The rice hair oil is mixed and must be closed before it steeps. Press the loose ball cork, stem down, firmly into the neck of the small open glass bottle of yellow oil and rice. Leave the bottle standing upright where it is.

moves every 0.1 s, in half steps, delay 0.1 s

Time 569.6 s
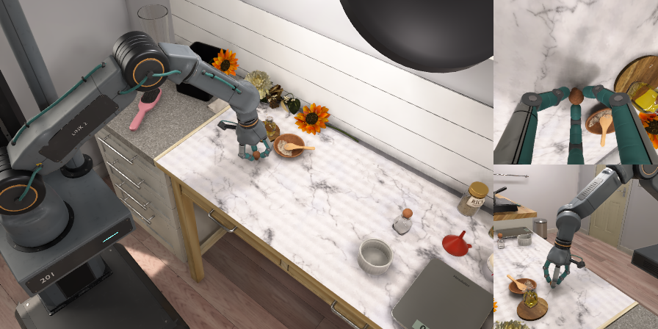C547 R507741485515598511573481566022t500482647i517510647m483510647e443631448

Rt500512493i484491490m516491490
Rt500524484i470483476m530483476
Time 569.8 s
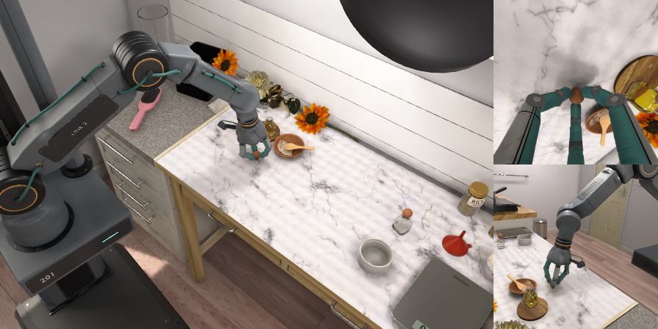C547 R507741485515598511573481566021t500483648i516509648m484510648e442631448

Rt500531478i462479466m537478466
Ri462479466m537478466
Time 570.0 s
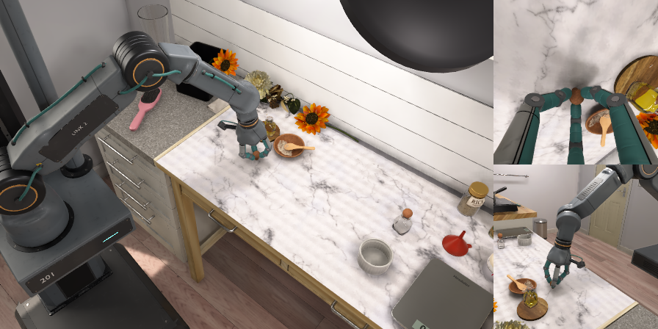C547 R507741485515598511573481566017t500485646i515508646m485509646e443631448

hold
hold
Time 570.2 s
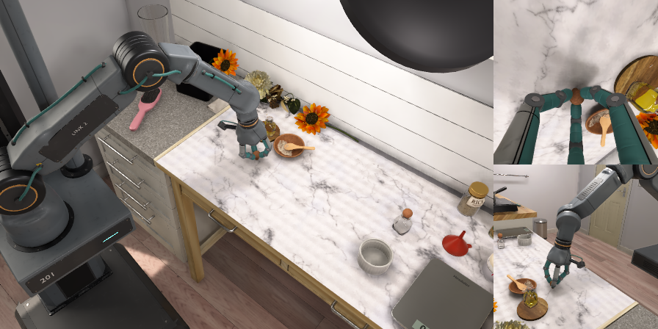C547 R507741485515598511573481566016t500486645i515508646m486509646e443631448

R500482500i462480466
R500464503
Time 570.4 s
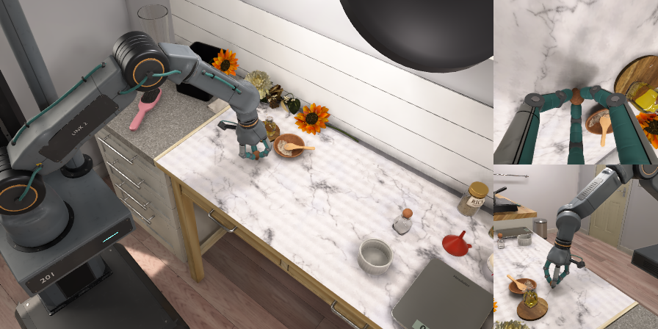C547 R507741485515598511573481566016t500486645i515508646m486509646e443631448

R504436510
R508414523
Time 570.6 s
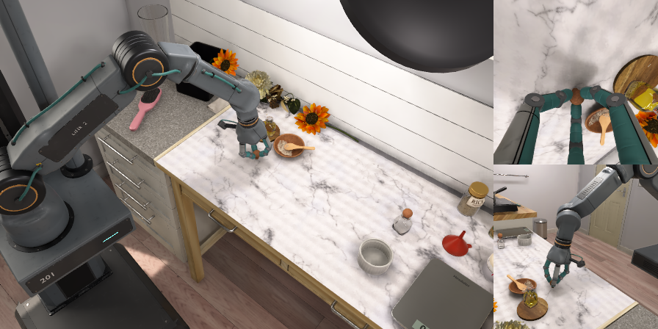C547 R507739485515598511573481566016t500486645i515508646m486509646e442630448

R516404541501500501500
R523404562
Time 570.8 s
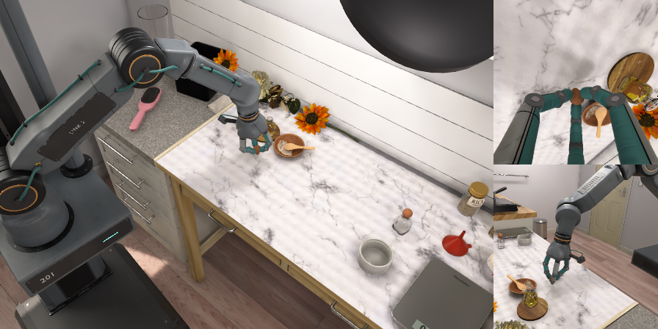C547 R507734487515598511573481566016t500486645i515508646m486509646e441628447

R530420581
R535440595501500501500
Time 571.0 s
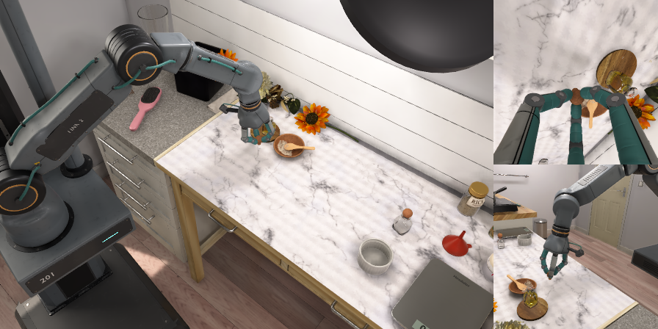C547 R509727491515598511573481566016t500486645i515508646m486509646e440627448

R535466600
R535486598
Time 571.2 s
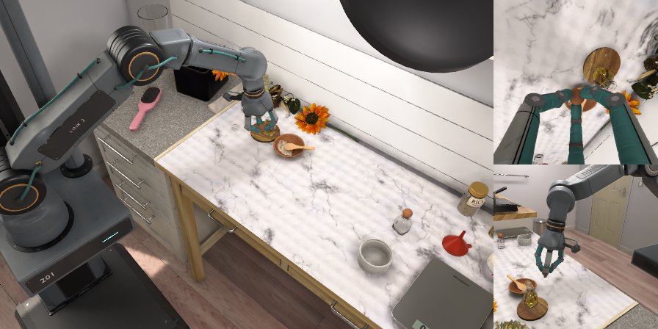C547 R511722496515598511573481566016t500486645i515508646m486509646e440630451

R528502579503500500500
R520510557503500500500
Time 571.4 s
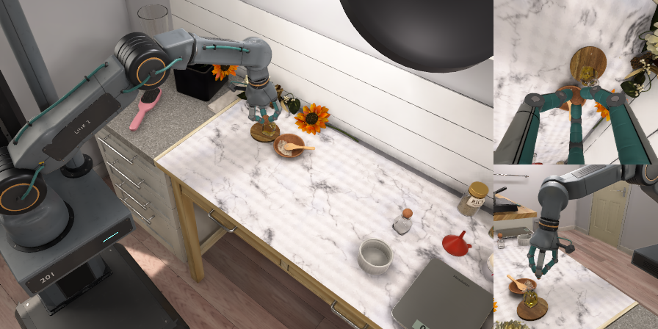C547 R514720505514598512573482566016t500486645i515508646m486509646e442637456

R511508531i461481466m537477466
R504506516
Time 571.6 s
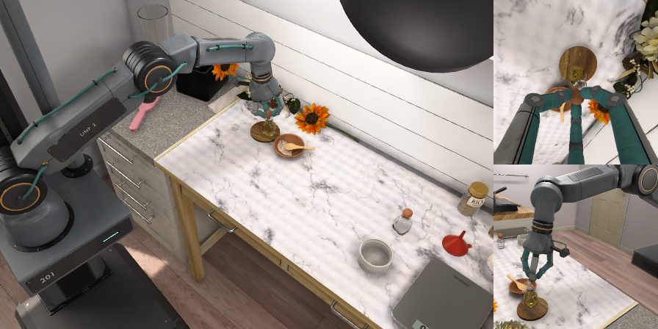C547 R516720511514598512573482565016t500486645i515508646m486509646e444644459

hold
hold
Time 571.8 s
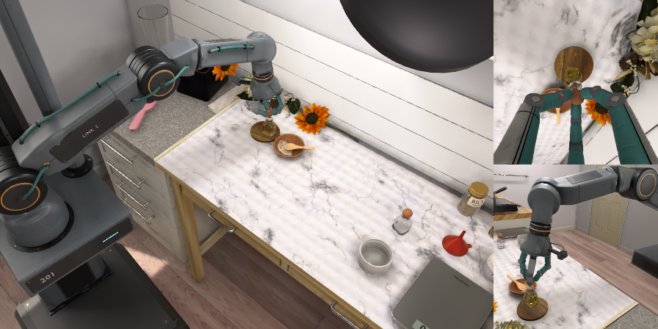C547 R517721512514598512573481565016t500486645i515508646m486509646e444647460

hold
hold
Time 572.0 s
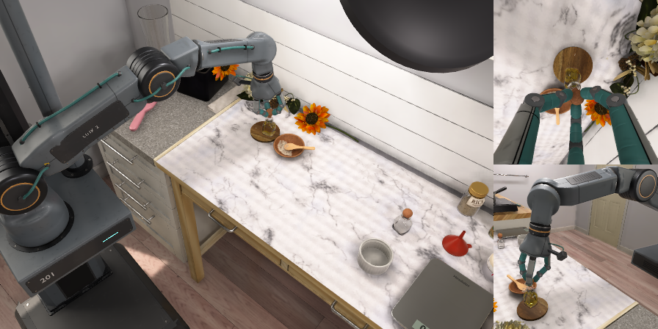C547 R517721513514598513573481565016t500486645i515508646m486509646e444648460

hold
R499502499
R499506499
R499510499
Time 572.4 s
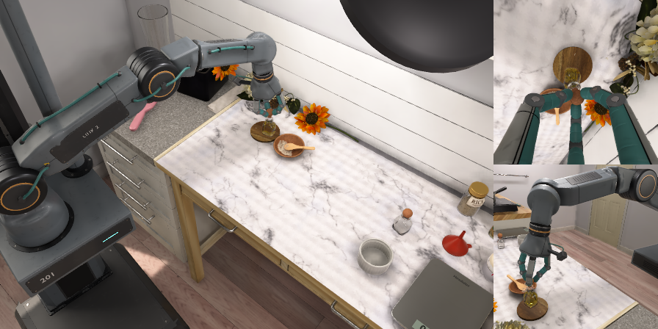C547 R517721513514598513573481565016t500486645i515508646m486509646e444648460

R499512499
R500512497
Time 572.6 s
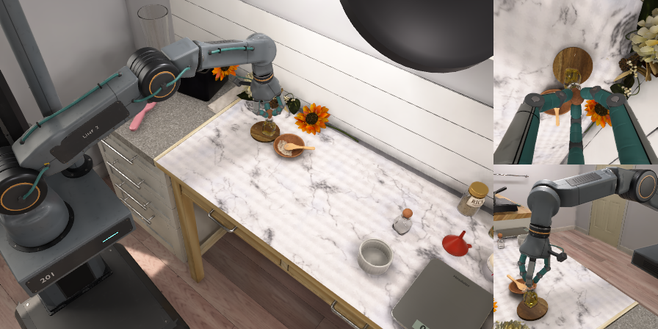C547 R517722513514598513573481565016t500486645i515508646m486509646e444648460

R500510497t500528481i461482465m537478465
R500508497
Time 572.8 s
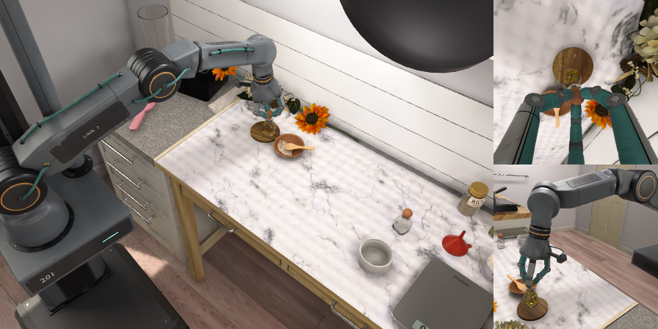C547 R517724513514598513573481565016t500486645i515508646m486509646e445649460

hold
R497502497
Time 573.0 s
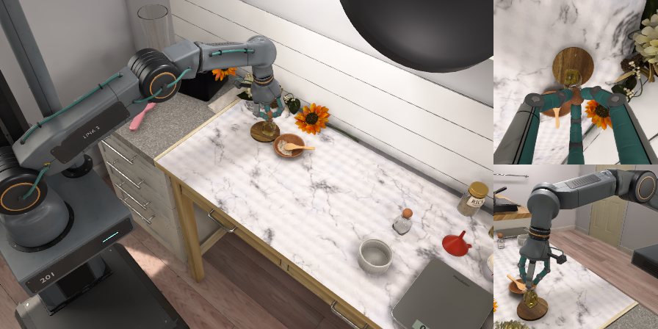C547 R517724513514598513573481565016t500486645i514508646m486509646e445649460

hold
hold
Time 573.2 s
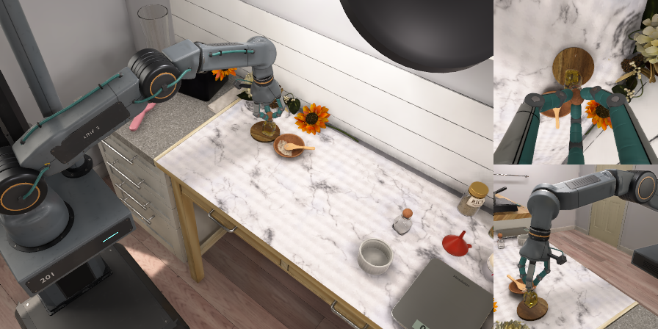C547 R517725513514598513573481565016t500486645i514508646m486509646e445649460

hold
hold
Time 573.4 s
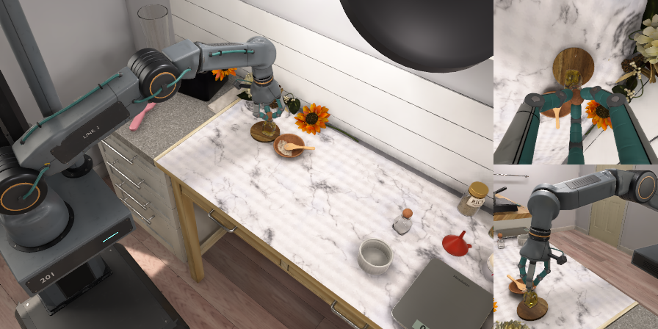C547 R517725513514598513573481565016t500486645i514508646m486509646e445649460

hold
R499504499
R499512499
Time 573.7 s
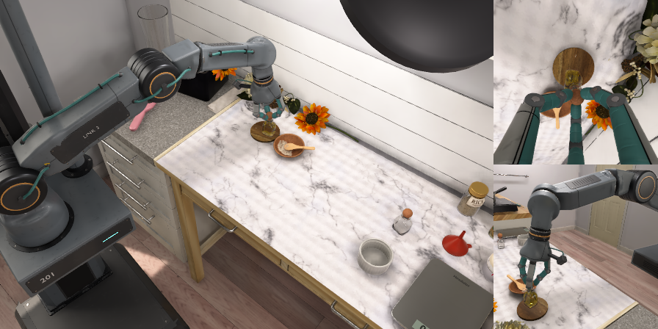C547 R517725513514598513573481565016t500486645i514508646m486509646e445649460

R497518497
R497520497
